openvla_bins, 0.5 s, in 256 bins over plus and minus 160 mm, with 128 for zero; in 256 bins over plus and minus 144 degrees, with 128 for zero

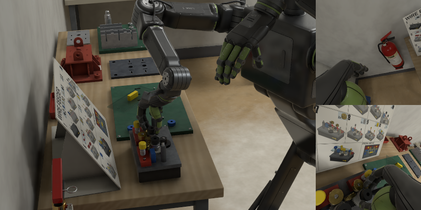R -20 72 1559, 6 88 47, -69 -30 66, 29, tips 15 25 124, 24 69 125, 6 69 126, -9 40 66, -21 39 59. L 189 -81 1166, 4 88 48, 85 -28 45, 96, tips 15 12 123, 21 -106 124, 4 -106 125, -13 -107 122, -28 -104 102. Base. Camera 1766, -4 -88 -47

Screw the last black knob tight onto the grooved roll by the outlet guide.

130 128 128 126 80 103 79 128 128 128 128 128 128 128 129 128 128 128 128 128 128 128 128 128 128 128 128 128 255 128 128 128 128 128 128 128 128 128 128 128 128 128 128 128 128 128 128
